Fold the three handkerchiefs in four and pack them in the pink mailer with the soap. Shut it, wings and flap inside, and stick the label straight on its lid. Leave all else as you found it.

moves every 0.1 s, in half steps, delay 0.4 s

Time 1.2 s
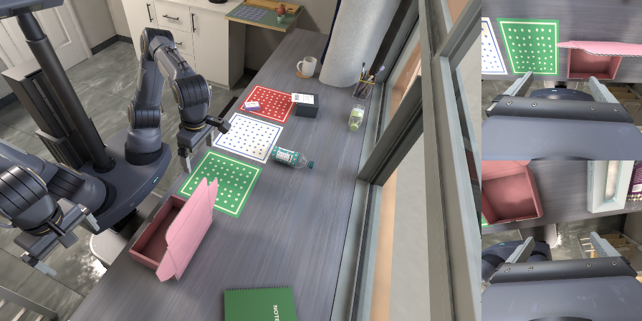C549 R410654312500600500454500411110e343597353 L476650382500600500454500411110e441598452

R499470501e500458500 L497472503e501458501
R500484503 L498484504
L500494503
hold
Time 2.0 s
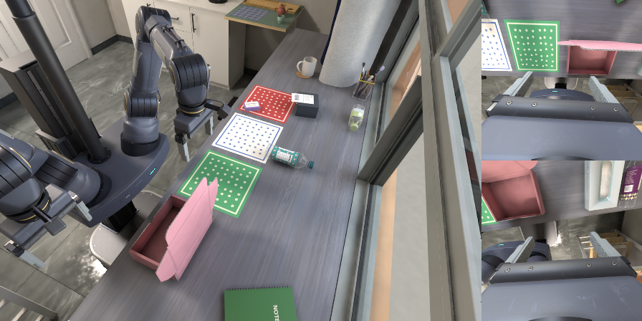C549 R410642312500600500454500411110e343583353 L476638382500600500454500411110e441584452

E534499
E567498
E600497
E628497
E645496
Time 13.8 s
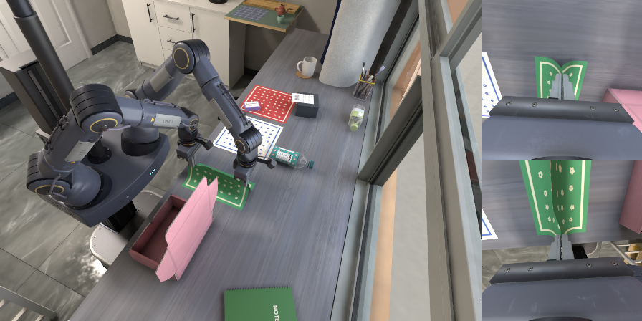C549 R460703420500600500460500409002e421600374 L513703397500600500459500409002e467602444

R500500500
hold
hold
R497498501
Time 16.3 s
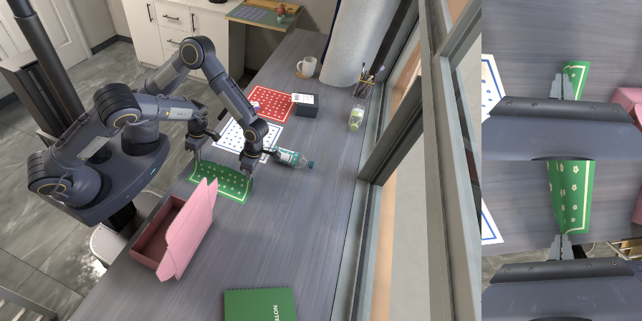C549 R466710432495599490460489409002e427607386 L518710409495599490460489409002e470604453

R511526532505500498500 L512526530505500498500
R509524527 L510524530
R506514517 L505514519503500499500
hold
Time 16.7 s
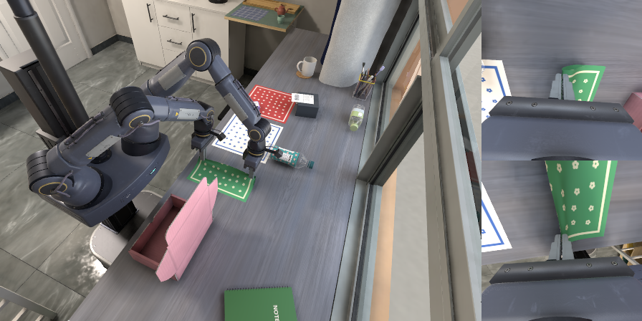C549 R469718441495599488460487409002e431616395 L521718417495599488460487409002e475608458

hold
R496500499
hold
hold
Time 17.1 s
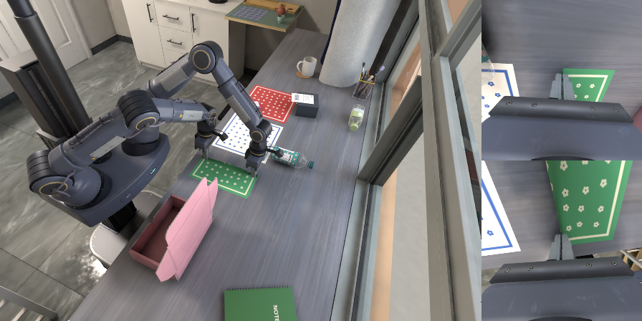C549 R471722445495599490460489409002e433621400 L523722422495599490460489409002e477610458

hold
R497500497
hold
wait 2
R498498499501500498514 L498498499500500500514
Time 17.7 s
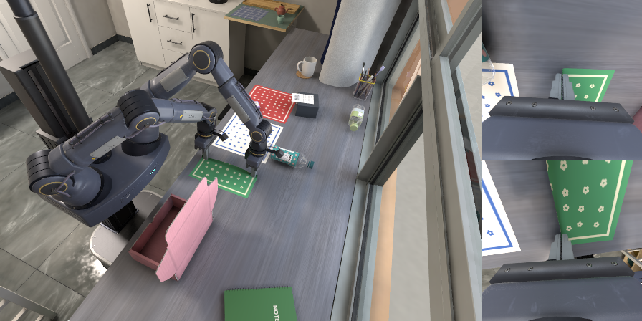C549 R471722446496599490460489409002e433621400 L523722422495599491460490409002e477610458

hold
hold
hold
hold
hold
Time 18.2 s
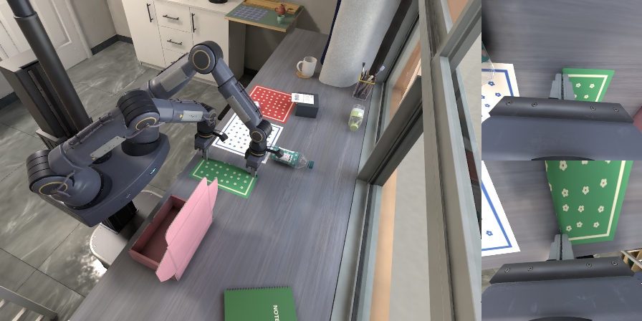C549 R471722445496599490460489409002e433621399 L523722422495599491460490409002e477610458

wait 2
R502500507504500500500e507508492 L502500505503500497500
R508500518512500496500 L509502516509502493500
R511496526516500493500 L512500524514502492500
R511488528513500494500 L511490526511500494500
R503468514508500497500 L504470517508500497500
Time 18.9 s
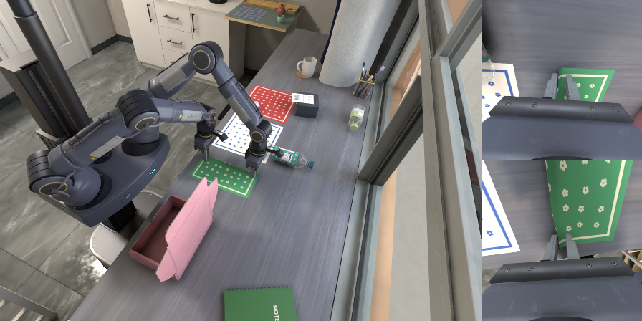C549 R471722445496599490460490409016e433621399 L523722422495599491460490409016e477610458

R494442493 L496444499
R485428466501496498500 L486428480501504498500
R476432439500490500500 L478426468500512500500
R475448422500476500500 L476442474500528500500
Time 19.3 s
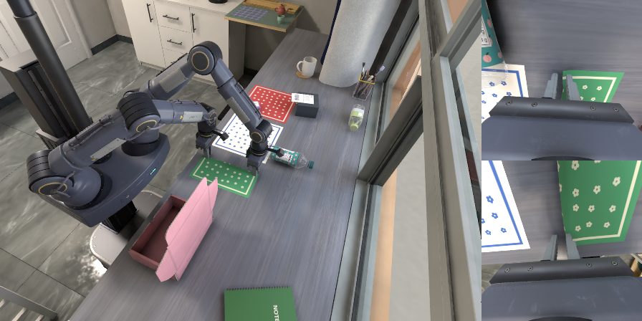C549 R474721450499600499460499408016e434621398 L526722427500600498459498409016e476609456

R474464413500458500500 L480462490500546500500
R476478411500444500500e487476411 L482478508500556500500
R481486411498440499500 L482486519500558500500
R492488415498440499500 L480488524501558498500
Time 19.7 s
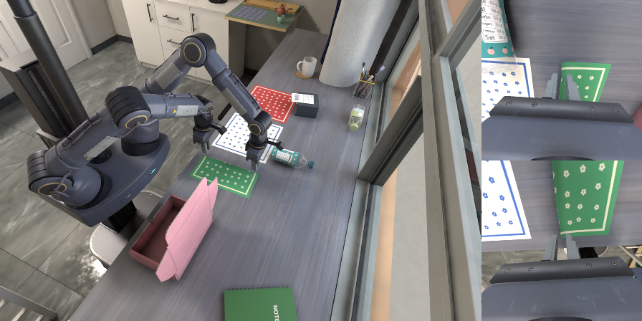C549 R471709444500600501463501407016e429611390 L524709424500600500456500410016e470603457

R502492428499440497500 L475490531499558497500
R515496444501442496500 L470494533496558499500
R526498454501442496500 L465498536496558499500
R533500464501442496500 L462500532496556499500
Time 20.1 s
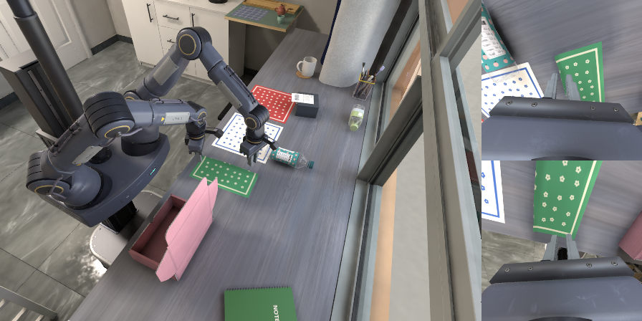C549 R467703426501600501498501400016e425604372 L520703424500600499426500432016e467600462

R539502472501442496500 L456502526496558499500
R541504482502442494500 L455504517496558500500
R545508490502440494500e526540476 L453506510496558500500
R547516501504442495500e533550483 L449516498494556500500
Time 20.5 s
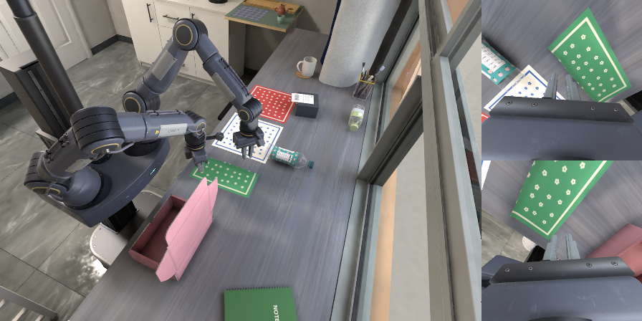C549 R470702413503600502540501408016e424605360 L515702431501600497405500469016e463597470

R552530516506442496500 L443530482493558502500
R542528519506456496500 L454528480495544502500
R520514510503478497500 L476514489497522501500
hold
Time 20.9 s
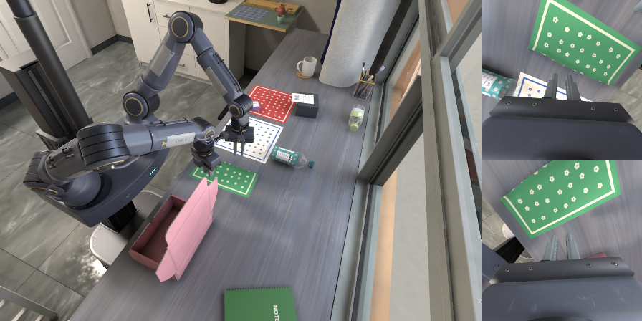C549 R478703409504600505571500429016e428612354 L507703436500600494400500505016e459595477

R496498500
hold
L498498499
R498502499500500500524 L498502499500500500524
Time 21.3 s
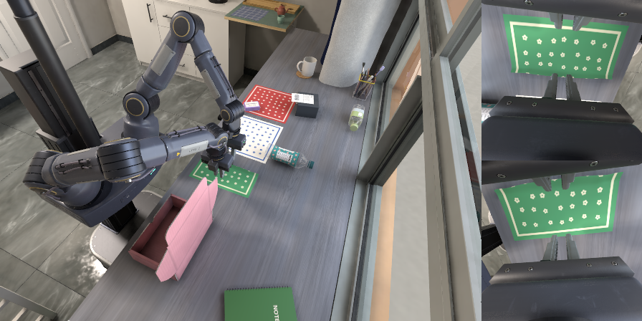C549 R488708411504599510591501459016e434621354 L498709433496600491408500540016e460596479

R499524502 L497524497
R501550503 L497550497500498500500
R501562503 L495560496499498502500
R499554502 L495554496
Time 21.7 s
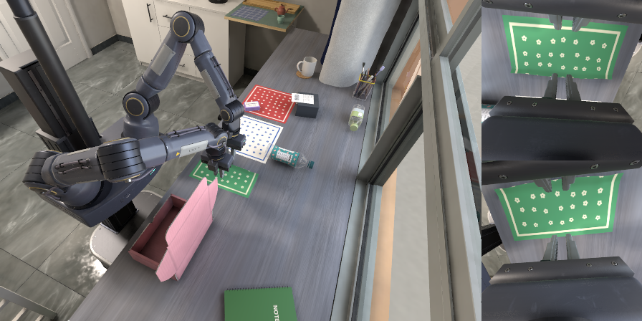C549 R488709412504599510591500460016e434621354 L497709433496599491409500541016e460596479

R497540501 L497540497
R497528501 L496528499
R498512499 L498510499
hold
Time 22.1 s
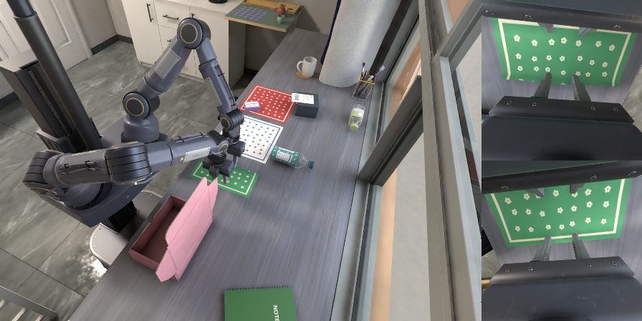C549 R488717412504599510592500460040e437625355 L497717432495599490408500540040e466600477

L498504499
hold
R498504499500498500490 L498504499500500500490
R498504499500498500490 L498504499500500500490
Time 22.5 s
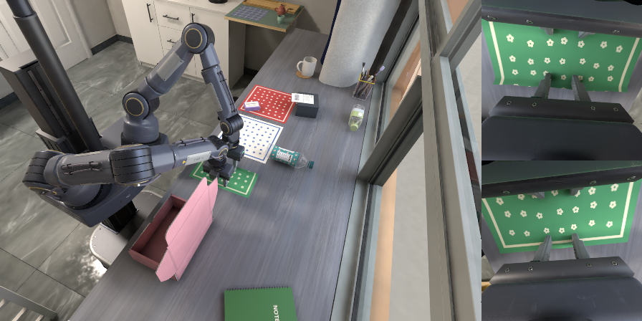C549 R488723412504599510591500460040e439628356 L497723432496599490408500540040e469603475

R498504499500500500490 L498504499500500500490
hold
R496504499500500500490
R496504499500500500490
R496504499500500500490
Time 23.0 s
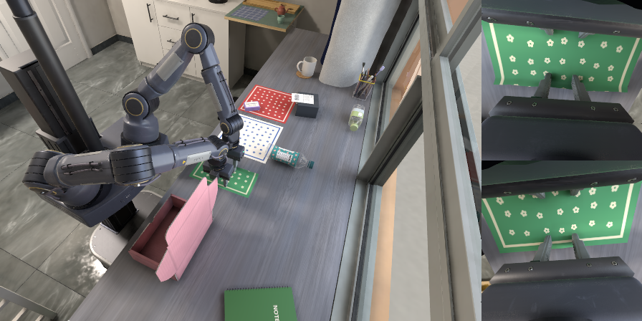C549 R489723413504599510592500460040e439628356 L497723432496599490408500540040e469603475

R496504499500500500490 L497504501500500500490
L497504501500500500490
R496504499500500500490 L496504500500500500490
R496504499500500500490 L496504500500500500490
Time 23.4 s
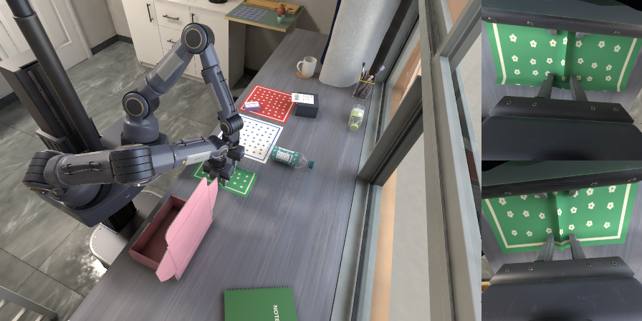C549 R489723413504599510592500460030e439628356 L497723432496599490408500540030e469603475

R498504499500500500495 L497504501500500500493
R498504499500500500495 L498504499500500500494
R496504499500500500495
hold
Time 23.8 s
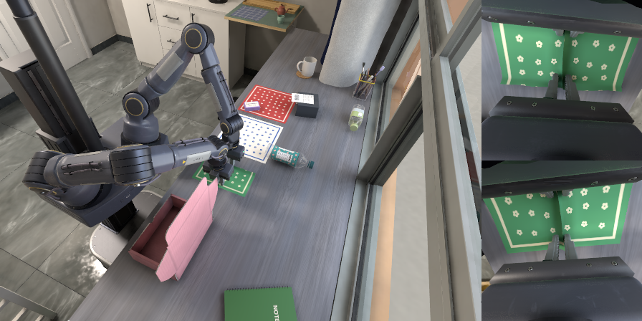C549 R488723413505599510592500460011e439628356 L497723432496599490408500540011e469603475

hold
hold
hold
hold
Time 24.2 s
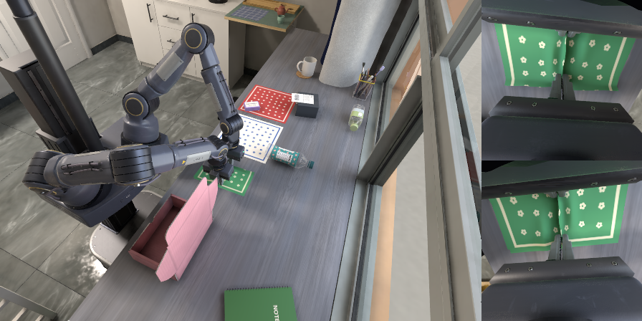C549 R489723413505599510592500460003e439628356 L497723432496599490408500540002e469603474

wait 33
R497476497 L497476501
R497446497497500501500 L497446501
R496420499e481466493 L497420501
R496414500e482468491 L497414501
R498402499 L498402499499502502500
R496392499 L498392499
R491388495 L493388495
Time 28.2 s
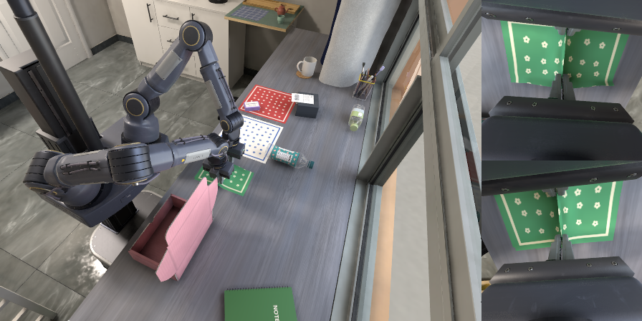C549 R489720412504599510592500460003e437625356 L497720432496599490408500540002e466600476

R484392485 L484392485
R464410465499500497500 L462410464501500498500
R443434443 L442434445500500496500
R429452429498500495500e423454438 L428452431498500493500
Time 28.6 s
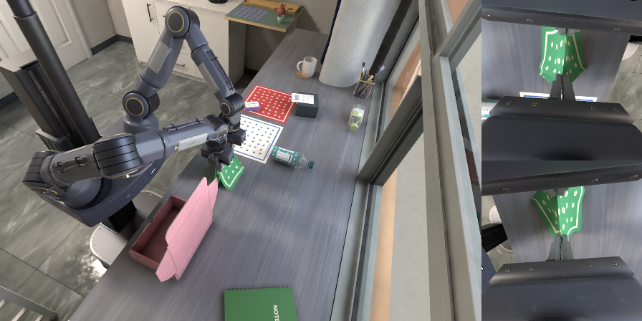C549 R488698412504599509592500460003e432617354 L497698432495599490409500540002e455592481

R424462425498500495500e415456437 L424462425498500495500
R422466425498500495500e408458445 L423466423498500495500
R425468422496500494500e400458453 L425468422496500494500
R434474416496500494500 L433474418497500492500
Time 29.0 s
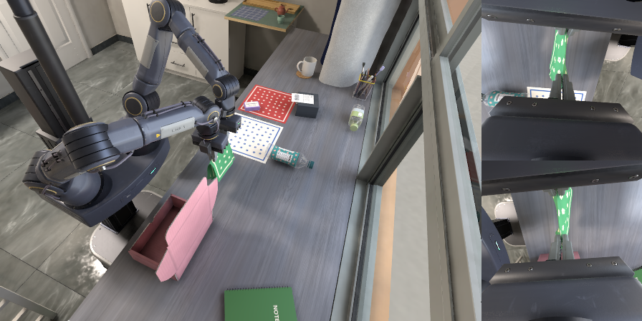C549 R482679406506599509592498460003e421606349 L490679425497599490409501540002e443586482

R441478408495500492500 L441478408495500490500
R453486400494500487500 L454486398492500486500
R464492394492500482500 L464492394491500484500
R474496391490500481500 L474496391490500481500
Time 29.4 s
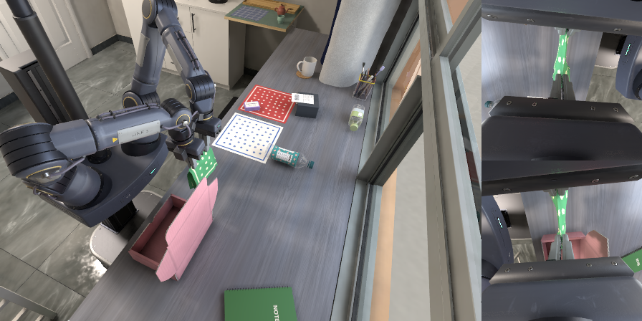C549 R466672390511599507591493460003e401597337 L475672410502599488409506540002e439584481

R477498388490500481500 L477498388491500479500
R477498388490502481500 L480500387491500479500
R480498398489502483500 L481500394490502481500
R487496435494500489500 L487500433
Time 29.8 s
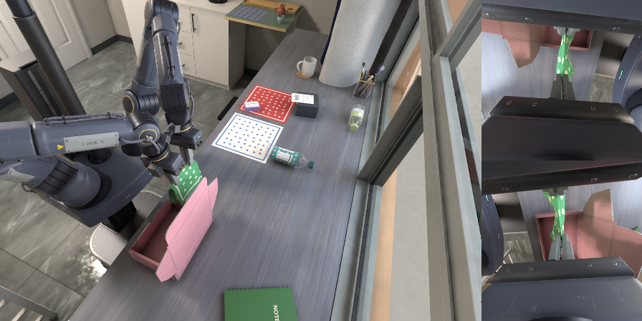C549 R456669369520598503590483461003e378590332 L465669389511598484410517540002e443584471

L495498479498500495500
R500498500 L502498501
L502500505498500499500
L501500503
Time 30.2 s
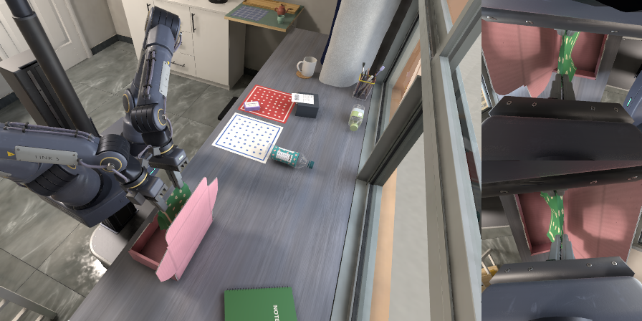C549 R452669346533594496587468462003e360586338 L460668366525594478413532539002e446586452

hold
hold
hold
R499498504 L500500504
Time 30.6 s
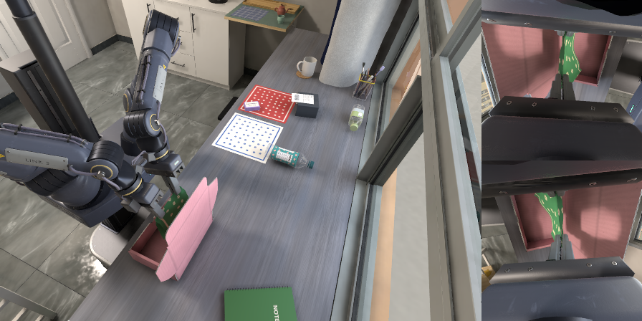C549 R451668343535594495586466462003e358585339 L460668363527593476414534538002e446587450

R500498504
R500498504 L500500504
hold
hold
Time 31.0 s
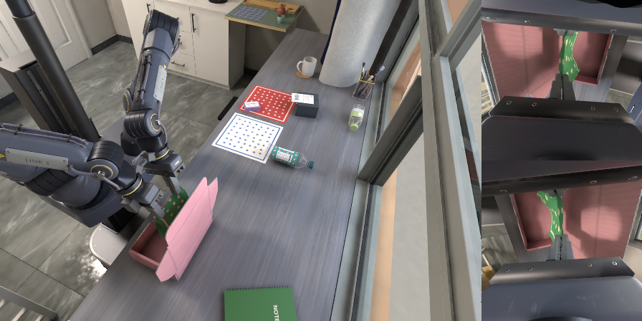C549 R451668343535594495586466462003e358585339 L460668362526593476414534538002e446587450

hold
hold
hold
hold
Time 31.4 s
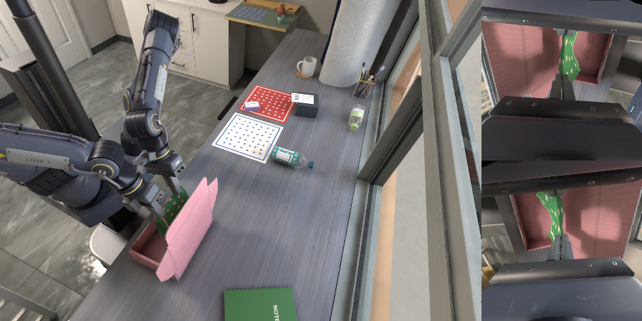C549 R451668343535594495586466462003e358585339 L460669363526593476414534538002e446587450

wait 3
R513520499497500492500 L513520499498500493500
R527544496493500484500 L529542498495500485500
R534554496492500482500 L536554497492500482500
R534552496493500480500 L534552496490500481500e507508477
R533550498493500480500 L531552497491500479500e505510472
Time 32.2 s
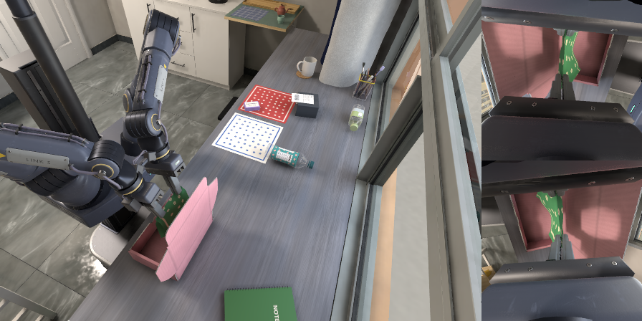C549 R452669343535593495586465462003e358585339 L460669363527593476414535538002e446587450

R531552497493500480500 L531554497492500482500e499510465
R523556501493500484500e551518479 L524556499494500487500e498512461
R513558505 L514556503497500492500
R495554509501500503500 L492554510501500503500
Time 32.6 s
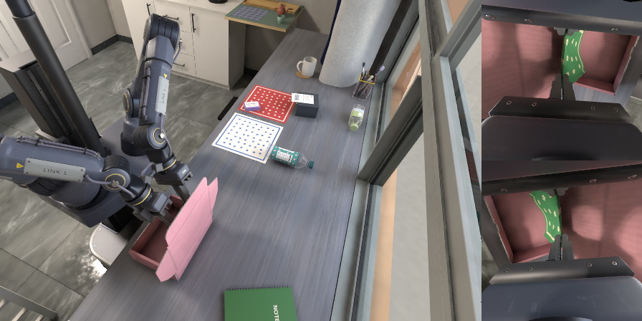C549 R458679342546588491581454464003e365588334 L467679362537588472419546536002e447588446

R473550513505500510500 L473552515505500510500
R461548517508500518500 L461548517509498521500
R455550521511500528500 L455550521513500527500
R455550521512500530500 L455548521512500530500
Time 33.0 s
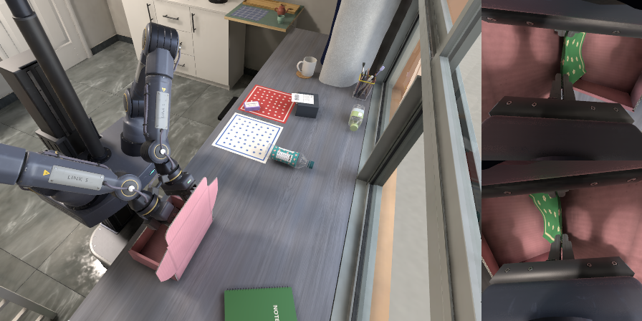C549 R463692342554583488576445466002e375591329 L472692361546583468424555534002e447590439

R453550522514500531500 L453550522512500530500
R455544521513500528500 L456544519513500528500
R458542520511500526500 L458542520513500527500
R466540517510500523500 L466538517510500523500
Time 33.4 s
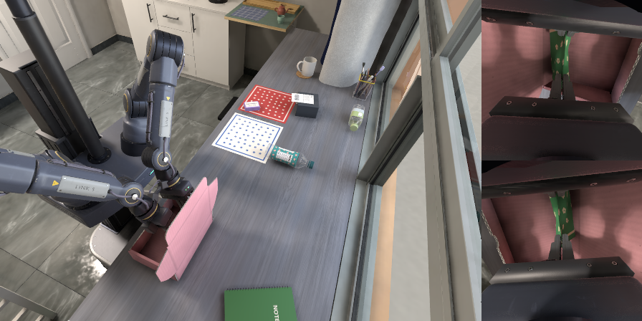C549 R457702345544590492582457463002e380595326 L465702364535590474417543537002e451593435

R471536514509500521500 L471536514507500520500
R473534513508500518500 L473534513508500518500
R473532513508500518500 L473532513508500518500
R482522508506500513500 L484522509506500513500
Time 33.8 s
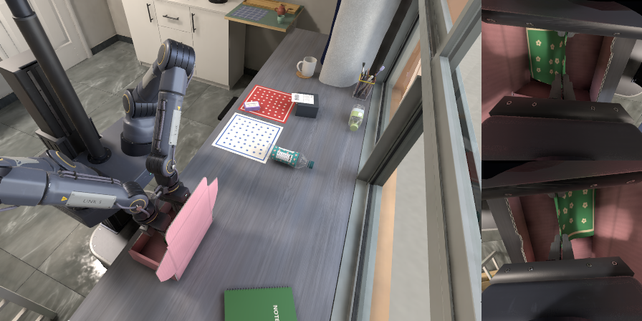C549 R447713350522598502590481460002e385600321 L455713369513598483410519540002e458599433

hold
L497498501
hold
hold
